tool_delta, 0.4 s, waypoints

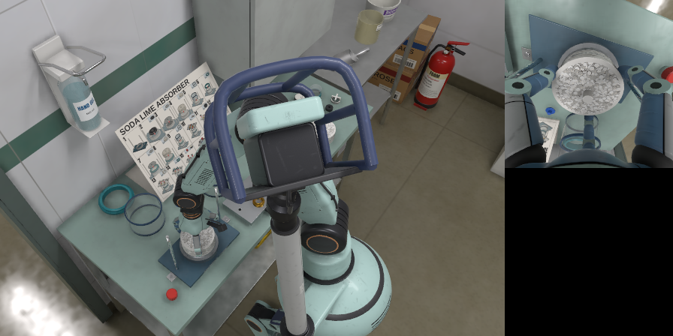R -163 1203 629, 0 100 0, -79 0 -61, 97, tips 0 -57 147, 47 27 147, -50 29 147. Base. Camera 1283, 0 80 60, 100 0 0

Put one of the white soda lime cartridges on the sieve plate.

R501499500500500500508t500495500i505503500m496502500
